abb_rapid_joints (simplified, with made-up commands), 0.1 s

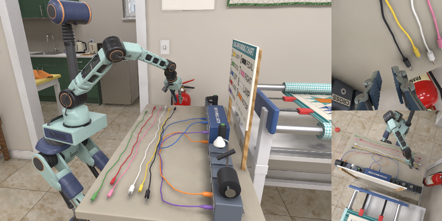R joints -1 43 58 92 -25 39 -28, 447 471 103, 4 50 -87, -100 6 -1, 24. Torso joints 234. Base. Camera 918 -838 548, -37 86 -35, 92 39 0
MoveAbsJ [-1.0,43.3,57.8,91.9,-25.1,39.4,-27.6], v10, fine, tool0;
g_MoveTo 24.3;
Set_torso [234.2];
Set_base [0.0,0.0,0.0];

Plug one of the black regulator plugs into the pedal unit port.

MoveAbsJ [-6.4,48.7,59.2,87.2,-26.7,42.7,-33.8], v400, fine, tool0;
Set_base [0.2,0.0,0.0];
